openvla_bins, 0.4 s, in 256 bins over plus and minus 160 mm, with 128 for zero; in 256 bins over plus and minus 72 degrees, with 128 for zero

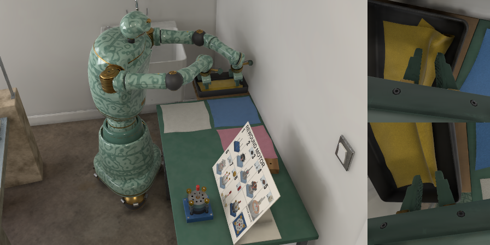R 132 -217 2272, 10 52 85, 13 84 -53, 22. L 312 -237 2291, 11 53 84, 12 84 -54, 22. Base. Camera 1335, -2 -77 -63

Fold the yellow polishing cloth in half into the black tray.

121 106 111 120 127 128 91 120 106 111 120 128 127 91 128 128 128
